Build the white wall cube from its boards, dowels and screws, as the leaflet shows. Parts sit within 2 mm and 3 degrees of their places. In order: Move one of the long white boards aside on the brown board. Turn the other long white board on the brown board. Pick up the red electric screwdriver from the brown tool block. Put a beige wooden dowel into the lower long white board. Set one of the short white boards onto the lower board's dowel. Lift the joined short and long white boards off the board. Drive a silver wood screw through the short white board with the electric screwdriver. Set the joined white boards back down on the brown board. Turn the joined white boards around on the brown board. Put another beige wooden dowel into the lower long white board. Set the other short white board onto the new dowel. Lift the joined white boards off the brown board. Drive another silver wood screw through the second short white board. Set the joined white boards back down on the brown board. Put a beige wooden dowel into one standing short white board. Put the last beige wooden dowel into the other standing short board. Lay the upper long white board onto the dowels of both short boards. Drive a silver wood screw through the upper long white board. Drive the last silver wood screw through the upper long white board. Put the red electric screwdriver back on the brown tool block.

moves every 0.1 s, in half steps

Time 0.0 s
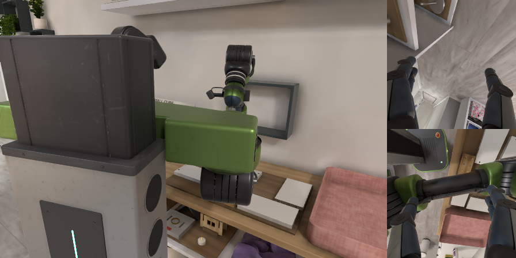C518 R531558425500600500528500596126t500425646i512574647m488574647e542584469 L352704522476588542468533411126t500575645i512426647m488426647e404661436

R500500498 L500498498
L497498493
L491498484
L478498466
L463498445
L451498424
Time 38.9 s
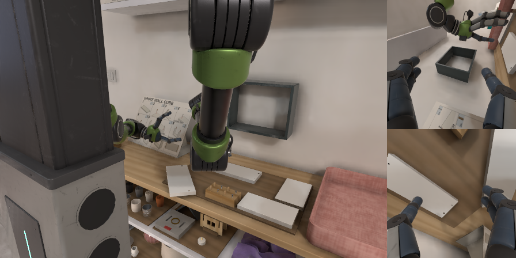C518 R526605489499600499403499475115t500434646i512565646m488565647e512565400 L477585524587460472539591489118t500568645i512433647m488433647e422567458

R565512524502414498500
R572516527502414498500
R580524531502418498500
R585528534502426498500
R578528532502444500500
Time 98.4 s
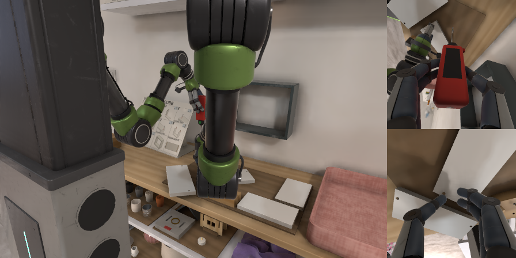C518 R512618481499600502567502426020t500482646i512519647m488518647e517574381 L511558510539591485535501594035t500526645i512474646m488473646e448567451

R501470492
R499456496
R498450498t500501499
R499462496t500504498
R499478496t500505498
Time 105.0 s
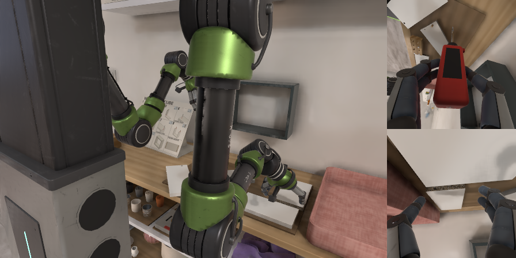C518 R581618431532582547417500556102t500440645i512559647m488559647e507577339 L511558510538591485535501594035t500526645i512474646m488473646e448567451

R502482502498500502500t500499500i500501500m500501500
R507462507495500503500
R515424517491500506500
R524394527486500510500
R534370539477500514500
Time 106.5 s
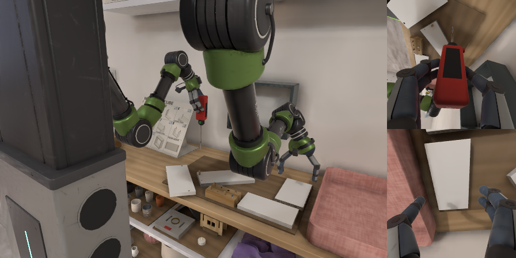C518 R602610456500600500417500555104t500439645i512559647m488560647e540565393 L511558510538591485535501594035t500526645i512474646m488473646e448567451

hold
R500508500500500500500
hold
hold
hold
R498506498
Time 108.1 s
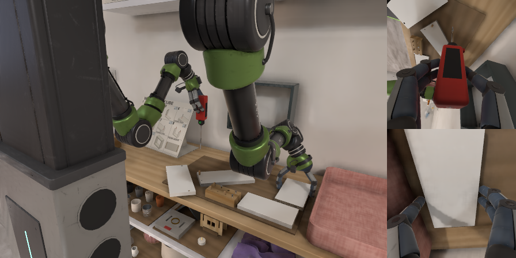C518 R602626456500600500417500555104t500439645i512559647m488560647e540565393 L511558510538591485535501594035t500526645i512474646m488473646e448567451

hold
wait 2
Rt500504500i500497500m500496500
Rt500505500i500496500m500495500
Rt500505500m500495500
Rt500500501i500496500m500495500
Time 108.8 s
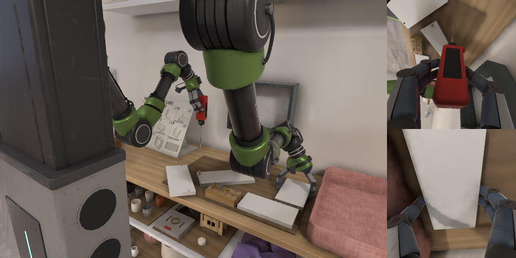C518 R602627456500600500417500555098t500442645i512557647m488557647e541565393 L511558510538591485535501594035t500526645i512474646m488473646e448567451

Rt500499500i500495500m500500501
Rt500509501m500495501
Rt500527500i500484501m500483501
Rt500542495i500472499m500470498
Rt500544493i500467498m500465497
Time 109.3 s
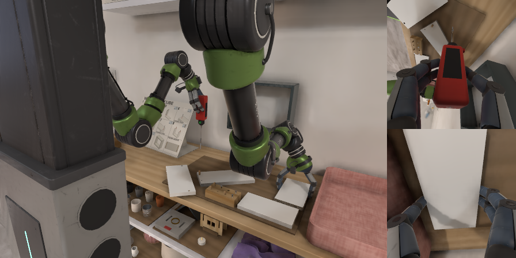C518 R602627456500600500417500555094t500445646i512556646m488556647e541565393 L511558510538591485535501594035t500526645i512474646m488473646e448567451

R498490498i500465498m500463497
R498478498t500542493i500464498
R498460498
R498448498
R498446498
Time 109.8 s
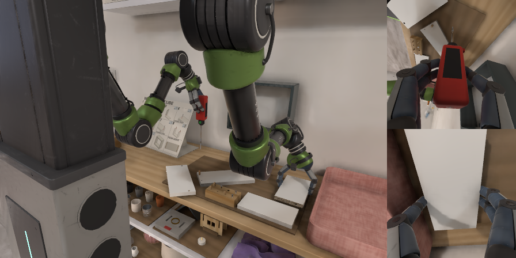C518 R602623456500600500417500555093t500446645i512556646m488556647e540565393 L511558510538591485535501594035t500526645i512474646m488473646e448567451

R498456498
R498470498
hold
hold
hold
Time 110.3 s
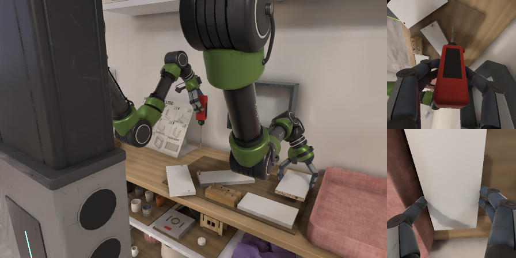C518 R602617456500600500417500555093t500446645i512556646m488556647e540565393 L511558510538591485535501594035t500526645i512474646m488473646e448567451

hold
R501490496509502497500 L501496492496492499500
R503480492519506495500 L506496487490482498500
R509462483538510493500 L515496474480464496500
R514446476555514489500 L523496463472448497500
R518432467569520490500 L529494454466436496500
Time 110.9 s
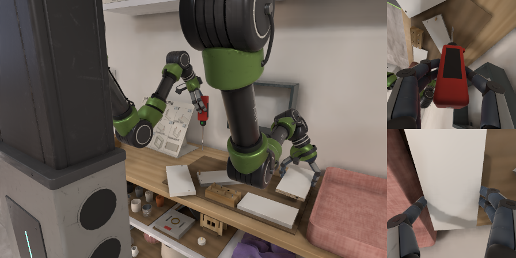C518 R603613455504599516419493558093t500446645i512556646m488556647e538569386 L513558508542589483520509598035t500526645i512474646m488473646e449567450

R521422463577522491500 L533494451462430495500
R523416461580526494500 L535494449459428491500
R525412460582528496500 L536496448460426485500
R527414460581530502500 L536496446462428475500
R528416458582532507500 L535496443463430469500
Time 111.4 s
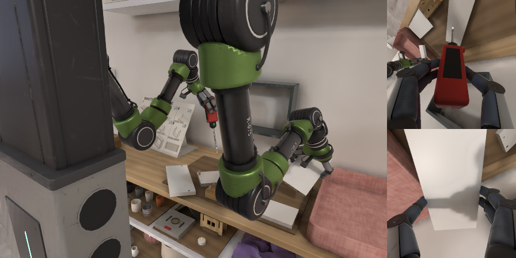C518 R609597449514576563429464560093t500446645i512556646m488556647e529576367 L521558498557581485475535590035t500526645i512474646m488473646e452568446

R530422459579532510500 L535496443462434463500
R530428457579534514500 L533498443459438458500
R530434459578534518500 L532498447453442457500
R529440461577534522500 L529500450447446458500
R529446461577532524500 L528498456440450461500
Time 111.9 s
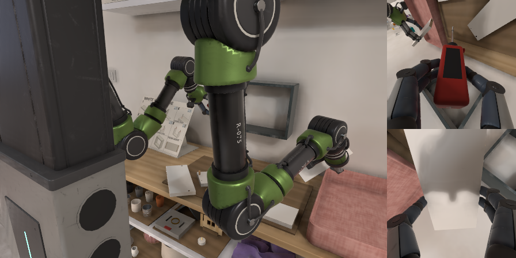C518 R615582442527536589448427545093t500446645i512556646m488556647e522578357 L528557487581558494456567559035t500526645i512474646m488474646e446573437

R529454463576532528500 L526498458435454464500
R529462463574532531500 L523498461431458467500
R529468463573530533500 L523498463428460471500
R529474465573530537500 L520498465425462474500
R526480466572528539500 L520498465422464480500
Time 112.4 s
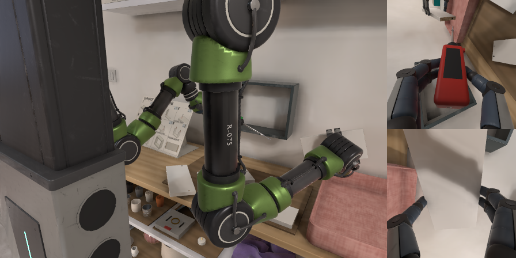C518 R622574435544496590473404509093t500446645i512556646m488556647e516578353 L534557479593537499463593508035t500526645i512474646m488474646e441575432

R526486466572528541500 L520498465422468484500
R526492466570526541500 L522498465419470489500
R526498468570526543500 L522496465418474493500
R526502468569524545500 L524496466417478499500
R526508468569524547500 L525494464416482503500
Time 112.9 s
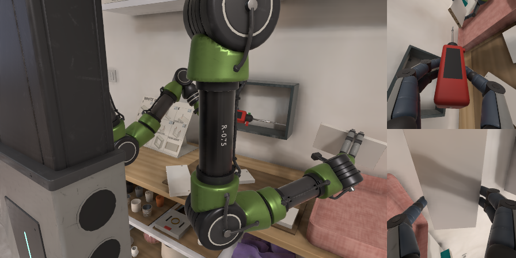C518 R628572428564472572499406465093t500446645i512556646m488556647e512578351 L539557473595530501474583451035t500526645i512474645m488474646e440575432

R526512468568524549500 L527494462415484509500
R526518470566522548500 L530494459414488513500
R525522472566522550500 L532494455415492519500
R525528472566522550500 L535494451417498522500
R526530470566522550500 L537492450417500524500
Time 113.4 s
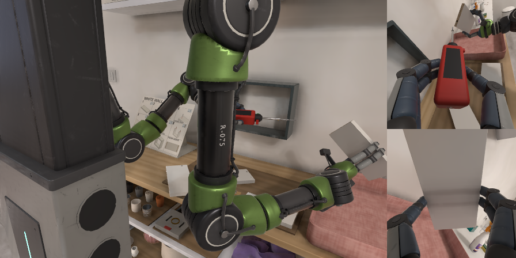C518 R635575422584471546518436425093t500446645i512556646m488556647e511578351 L546556464592537489474539412035t500526645i512474646m488474646e445573435

R526536470566522552500 L538494448417496520500
R526540470564522552500 L538494448418490516500
R525542472562522552500 L536496448417482510500
R523542474559520547500 L534496447418476506500
R518536479548516539500 L532496449416474503500
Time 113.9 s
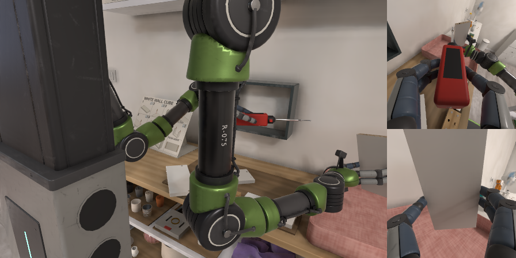C518 R641584416597489522520482404093t500446645i512556646m488556647e511578351 L554556454590536475480482404035t500526645i512474646m488474646e447573434

R511528484534512528500 L532496449418472502500
R506514491520508516500 L533498451416474501500
R501506494 L533498451416476501500
L533498451416478501500
L533498451416480501500
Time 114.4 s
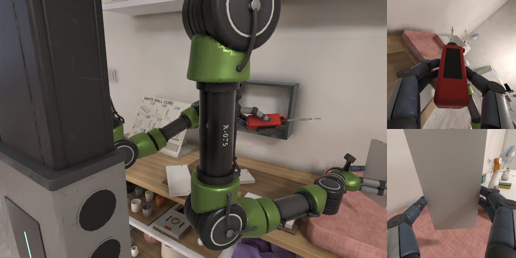C518 R643588413599498515515499401093t500446645i512556646m488556647e512578351 L562555444594523473496431427035t500526645i512474646m488474646e440576426

L531498451418482502500
L529498454422484502500
L523498463437488503500
L515498472453492502500
hold
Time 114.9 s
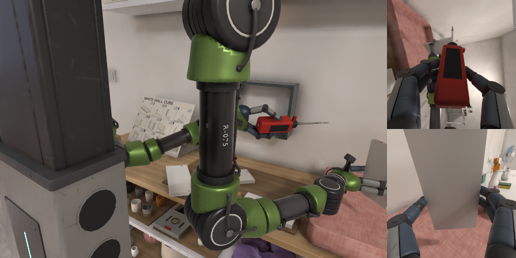C518 R643588413599498515515499401093t500446645i512556646m488556647e512578351 L568555435596512474504405469035t500526645i512474645m488474646e436577420

L501498492488498500500
L498498498496498497500
hold
hold
hold
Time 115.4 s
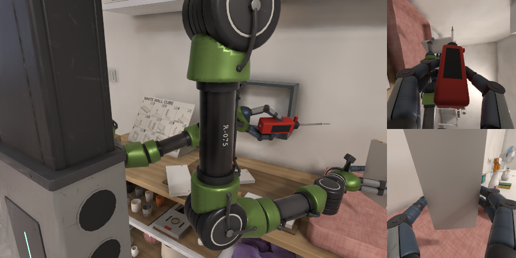C518 R643588413599498515515499401093t500446645i512556646m488556647e512578351 L569555435596510475503403474035t500526645i512474645m488474646e435577420

hold
hold
L496496499
R496496499 L494494499
L494494501
hold
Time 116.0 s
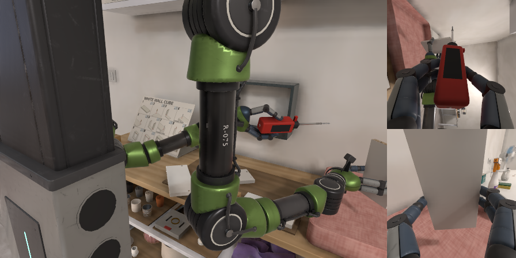C518 R643588413599498515515499401093t500446645i512556646m488556647e512578351 L568554435596510475503403474035t500526645i512474645m488474646e435577420

R496496501
hold
hold
R496496499
B500501500
B499506500
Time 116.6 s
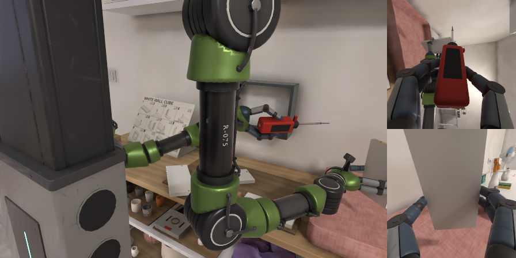C518 R642588414599498515515499401093t500446645i512556646m488556647e512578351 L568554435596510475503403474035t500526645i512474645m488474646e435577420

B498513500
B497521500
B496529500
B495536499
B493543499
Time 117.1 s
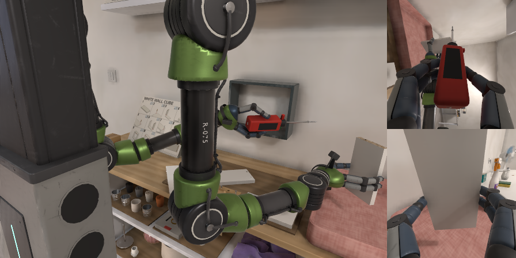C518 R632588419599498515515499401093t500446645i512556646m488556647e501578356 L558554440596510475503403474035t500526645i512474645m488474646e424577425

B492549500
B492554500
B492559500
B490564500
B489567500
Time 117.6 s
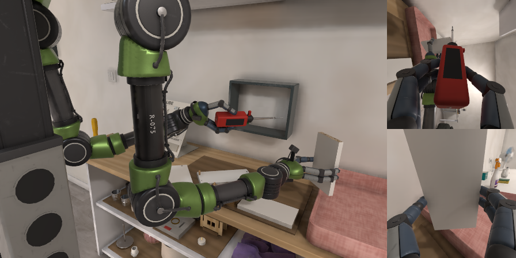C518 R606588431599498515515499401093t500446645i512556646m488556647e475578369 L532555453596510475503403474035t500526645i512474645m488474646e398577438

B489570499
B490573499
B489574500
B489574500
B489574500
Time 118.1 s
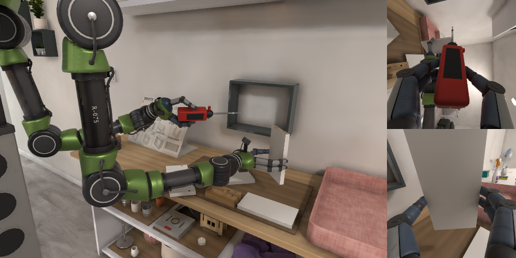C518 R571588447599498515515499401093t500446645i512556646m488556647e441578385 L497554469596510474503403474035t500526645i512474645m488474646e364577454

B489573499
B489571500
B490569500
B490566500
B491561499
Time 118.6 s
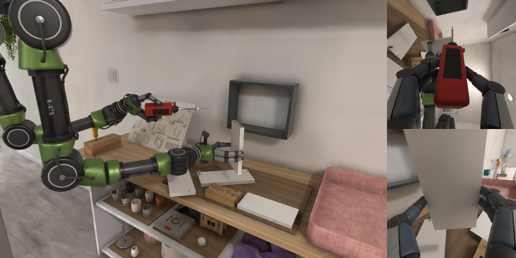C518 R538588463599498515515499401093t500446645i512556646m488556647e407578402 L464554485596510474503403474035t500526645i512474645m488474646e331577470

L498498498 B491556500
B492551500
B493545500
B495538499
B496531500
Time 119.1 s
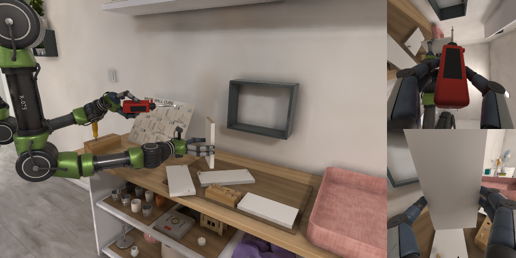C518 R514588474599498515515499401093t500446645i512556646m488556647e384578413 L440554496596510474503403474035t500526645i512474645m488474646e308577481

B496524500
B497517500
B499509500
hold
Ri500463498m500464497
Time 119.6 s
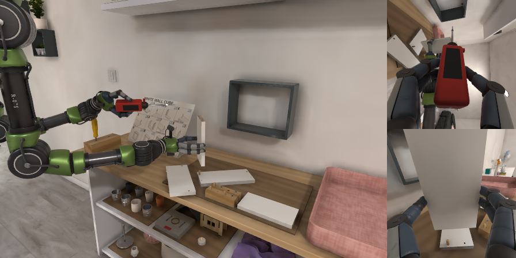C518 R507588478599498515515499401093t500446645i512556646m488556647e377578416 L433554500596510474503403474035t500526645i512474645m488474646e300577485

hold
hold
hold
hold
hold
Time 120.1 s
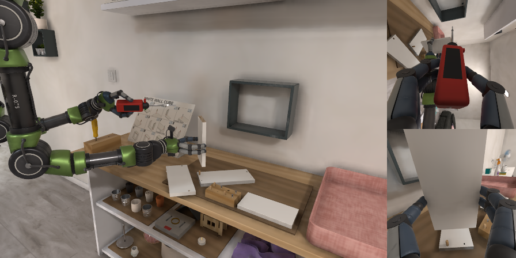C518 R508588478599498515515499401093t500446645i512556646m488556647e377578416 L434554499596510474503403474035t500526645i512474645m488474646e301577485

hold
hold
hold
hold
R495508503
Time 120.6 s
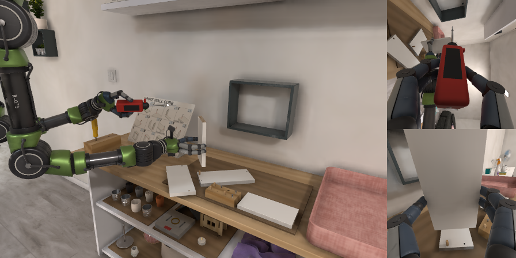C518 R508588478599498515515499401093t500446645i512556646m488556647e377578416 L434554499596510474503403474035t500526645i512474645m488474646e301577485

R493524505
R492542509500498500500
R493552507
R495548505
R495536503
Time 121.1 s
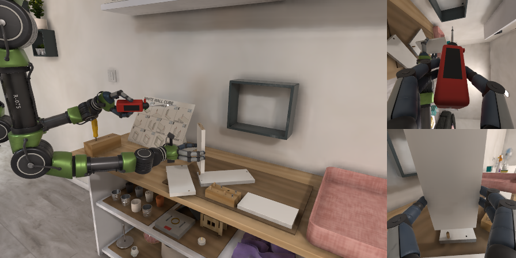C518 R507597479599498516516499401093t500446645i512556646m488556647e378578417 L434554499596510474503403474035t500526645i512474645m488474646e301577485

R496520501
hold
hold
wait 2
R498500498
R499504496502500502500
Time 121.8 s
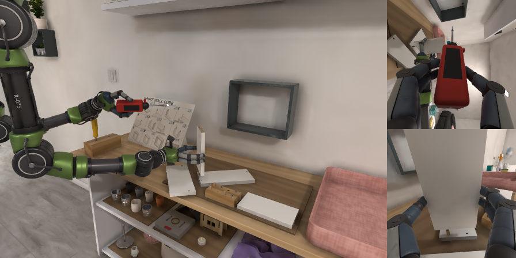C518 R507599479599498516516499401093t500446645i512556646m488556647e379578417 L434554499596510474503403474035t500526645i512474645m488474646e301577485

R501508492
R501510492502502502500
R501512492
R499512496
R498512498
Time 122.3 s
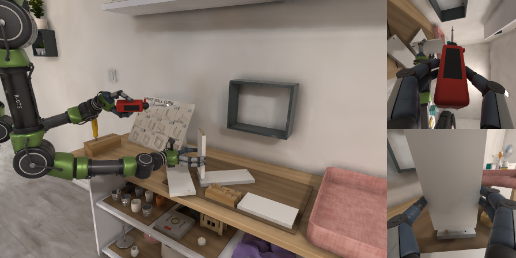C518 R508602478599499515515500401093t500446645i512556646m488556647e380578417 L434554499596510474503403474035t500526645i512474645m488474646e301577485

R496512499
R496510499
hold
R498506500
hold
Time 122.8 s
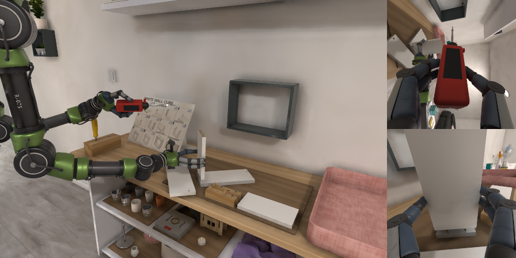C518 R508603478599499515515500401093t500446645i512556646m488556647e380578418 L434554499596510474503403474035t500526645i512474645m488474646e301577485

R498504500
hold
Lt500466485i500530488
hold
hold
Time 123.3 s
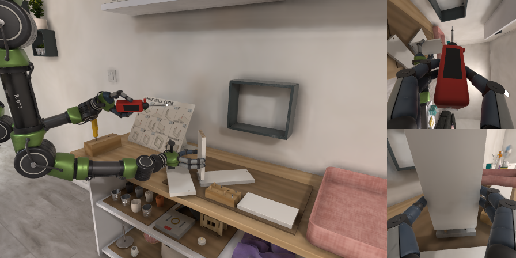C518 R508603478599499515515500401093t500446645i512556647m488556647e380578418 L434554499596510474503403474035t500526645i512474646m488474646e301577485

hold
R498506500
R498508500
R498514500
R496518499500500502500
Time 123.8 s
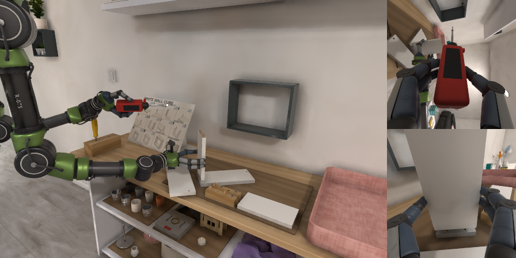C518 R508604478599499515515500401093t500446645i512556647m488556647e381578418 L434554499596510474503403474035t500526645i512474646m488474646e301577485

R496522499
R496524499
R498528498
R498532498
R496536497t500542493i500465498
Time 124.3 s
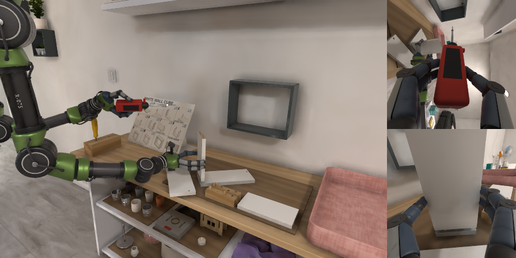C518 R508605478599498515515500401093t500447645i512557647m488557647e382578418 L433554499596510474503403474035t500526645i512474646m488474646e301577485

R496538497
R496540497
R496544497
R496544497
R496544497
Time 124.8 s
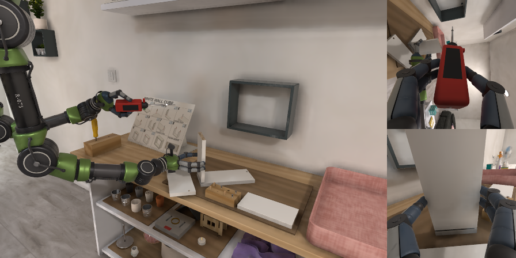C518 R508607478599497515515501401093t500447645i512557646m488557647e383578419 L433554499596510474503403474035t500526645i512474646m488474646e301577485

hold
hold
hold
hold
hold
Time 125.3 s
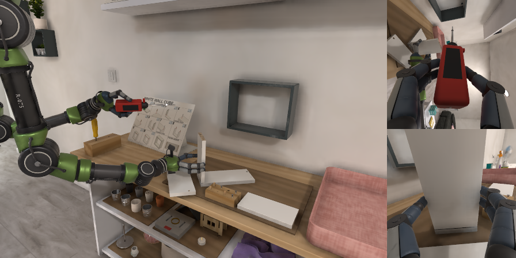C518 R508608478599497515515501401093t500447645i512557646m488557646e383578419 L433554499596510474503403474035t500526645i512474646m488474646e301577485

hold
R497526495
R497520495
R497512495
R497504495
